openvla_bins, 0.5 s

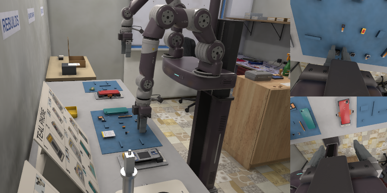R -114 -254 1359, -6 93 35, -32 -35 88, 94. L -17 147 1060, -7 93 35, -32 -35 88, 23. Base. Camera 534, 6 -93 -35

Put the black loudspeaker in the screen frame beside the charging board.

128 128 128 128 128 128 255 128 129 128 128 128 128 47 128 128 128
